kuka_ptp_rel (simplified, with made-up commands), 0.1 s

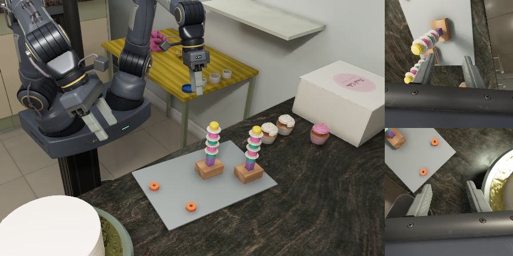R joints -40 23 -58 71 24 74 125, 551 -241 301, 38 29 -88, 61 -79 0, 54. L joints -52 23 -38 81 -7 69 77, 505 109 263, 28 -6 -96, -83 49 -28, 44. Torso joints 533. Camera 1161 -596 786, -56 60 -57, 70 71 6

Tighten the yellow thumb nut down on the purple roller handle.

END
